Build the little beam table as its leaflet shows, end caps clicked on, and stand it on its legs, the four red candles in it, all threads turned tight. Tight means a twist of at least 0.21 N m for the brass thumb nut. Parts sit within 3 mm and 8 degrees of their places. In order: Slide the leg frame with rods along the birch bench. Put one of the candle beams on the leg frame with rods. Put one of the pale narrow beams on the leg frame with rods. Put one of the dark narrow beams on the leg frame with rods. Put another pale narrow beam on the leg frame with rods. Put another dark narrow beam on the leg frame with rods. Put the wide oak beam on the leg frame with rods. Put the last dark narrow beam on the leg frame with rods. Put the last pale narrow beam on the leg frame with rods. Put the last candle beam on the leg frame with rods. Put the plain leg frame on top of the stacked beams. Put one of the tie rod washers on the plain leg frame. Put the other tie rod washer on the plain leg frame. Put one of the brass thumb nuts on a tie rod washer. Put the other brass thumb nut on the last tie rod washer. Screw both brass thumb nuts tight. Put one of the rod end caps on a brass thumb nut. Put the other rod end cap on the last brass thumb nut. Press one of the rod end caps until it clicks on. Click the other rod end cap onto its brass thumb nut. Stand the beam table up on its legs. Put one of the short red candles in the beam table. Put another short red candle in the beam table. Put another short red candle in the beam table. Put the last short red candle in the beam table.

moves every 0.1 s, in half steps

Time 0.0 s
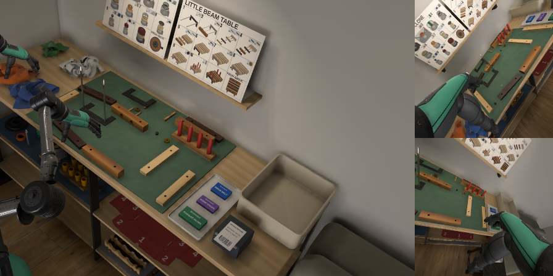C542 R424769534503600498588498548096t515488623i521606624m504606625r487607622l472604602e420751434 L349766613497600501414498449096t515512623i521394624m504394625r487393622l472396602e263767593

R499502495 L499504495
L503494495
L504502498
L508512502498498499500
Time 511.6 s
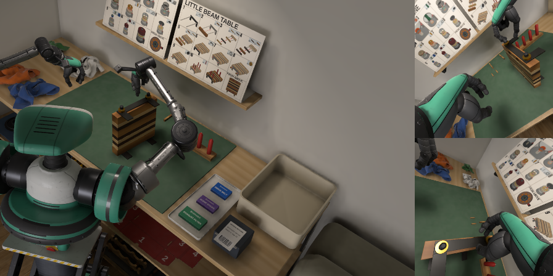C542 R467775621500600499475501597026t515526624i524567626m506567625r490540566l479540559e517751528 L401771616500600500435500424027t515474624i524433625m506433625r490460566l479461559e318745550

R564522568e484516523
R550522553e485512521
R533520534
R518516520
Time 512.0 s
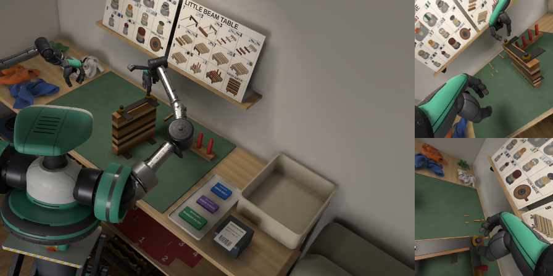C542 R477779631500600499475501597026t515526624i524567626m506567625r490540566l479540559e514753532 L401771616500600500434500424027t515474624i524433625m506433625r490460566l479461559e318745550

R508512510
R502512504
R500518500
R499524497
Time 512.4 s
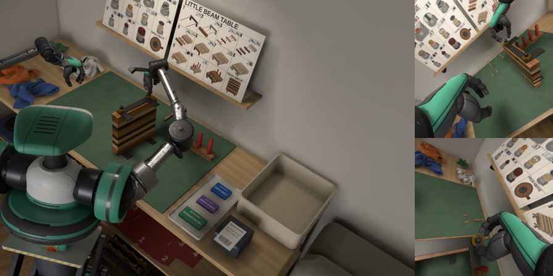C542 R477783631500600500475500597026t515526624i524567626m506567625r490540566l479540559e514755533 L401770616500600500434500424027t515474624i524433625m506432625r490460566l479461559e318745550

R499524497
R500516500
hold
hold
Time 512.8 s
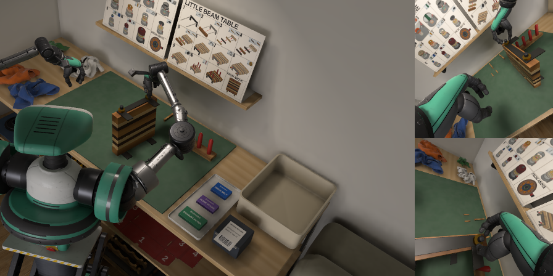C542 R477786631500600500475500597026t515526624i524567626m506567625r490540566l479540559e515756533 L401771616500600500434500424027t515474624i524433625m506433625r490460566l479461559e318745550

hold
Rt500504500i500494500m500495500
hold
Rt500504500i500494500
Rt500504500i500494500m500495500
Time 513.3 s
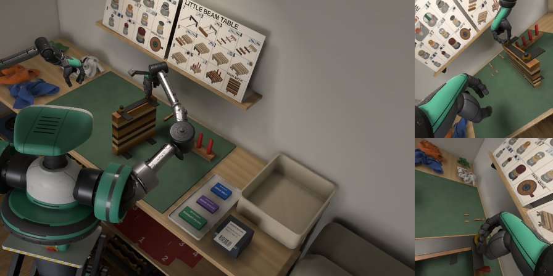C542 R477786631500600500475500597016t515530624i524561626m506562625r490540566l479540559e515756533 L401771616500600500434500424027t515474624i524433625m506433625r490460566l479461559e318745550

Ri500494500m500495500
Rt500503500i500494499m500495500
Rt500504500i500493499m500495500
Rt500499500i500498500m500495500
Rm500495500
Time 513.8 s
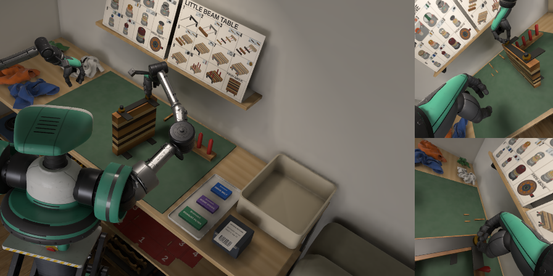C542 R477786632500600500475500597009t515532625i525555626m506556626r490540566l479540559e515756533 L401771616500600500434500424027t515474624i524433625m506433625r490460566l479461559e318745550

R501500498t501505499i499497499m500499499
Rt501510498i498495498m500498498r500501498l500500499
Rm500497498r500500497l500500497
Ri498494498m500495498
Rr500500497
Rr500500497l501501498
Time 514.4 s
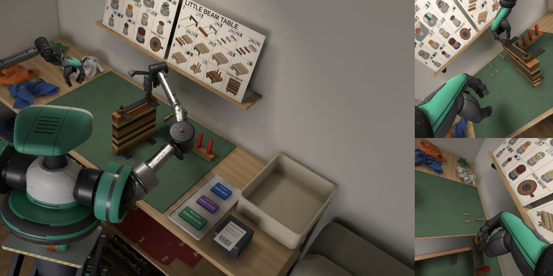C542 R477786631500600500475500597007t515534624i524555626m506555625r490540563l479540556e515756533 L401771616500600500434500424027t515474624i524433625m506433625r490460566l479461559e318745550

Rt500509498l501501498
Rr500500497l500501498
Rt500509497l500500498
Rr500501497l500500498
Rl500501498
R500496500
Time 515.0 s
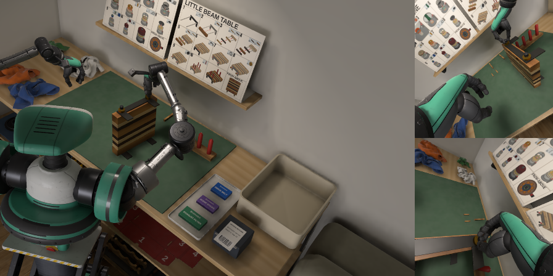C542 R477786631500600500475500597007t515534624i524555626m506555625r490541558l479541552e515756533 L401771616500600500434500424027t515474624i524433625m506433625r490460566l479461559e318745550

R501494498r499501498l500501498
R501492498
R501490498
Rt501511497i499493497m500495497r500502499
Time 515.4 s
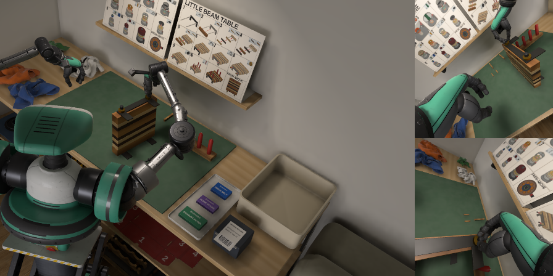C542 R477785631500600499475501597007t515534624i524556626m506555626r490542556l478542551e515756533 L401771616500600500434500424027t515474624i524433625m506433625r490460566l479461559e318745550

Ri499492497
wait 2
R498494499
R498496499
R499498497
R499498497t500509497i498495498m500497498
Rt500503499i499498499m500499499
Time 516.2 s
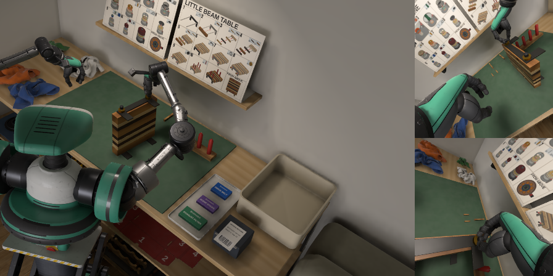C542 R477785631500600500475500597006t515534624i525555626m507555625r490543556l478542551e515756532 L401771616500600500434500424027t515474624i524433625m506433625r490460566l479461559e318745550

Rt500499500i500501500m500501500
Rt500499500i500501500m500501500
Rt500498500i500502500m500502500
R498500499t500497500i500502500m500502500
Rt500495500i500507500m500507500r500499501l500499501
